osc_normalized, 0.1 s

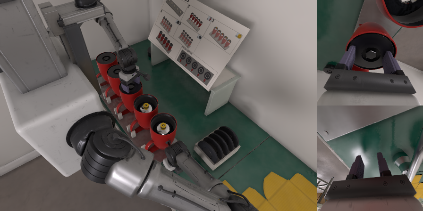R 282 -240 801, 0 0 -100, 99 -15 0, 36. L 336 194 969, 0 0 -100, -96 -28 0, 71. Base. Camera 19 -471 1691, 38 50 -78, 80 -59 0

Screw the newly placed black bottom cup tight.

[0.000, 0.000, 0.000, 0.000, 0.000, 0.000, 0.23, 0.000, 0.000, 0.000, 0.000, 0.001, -0.038, -0.50, 0.000, 0.000, 0.000]
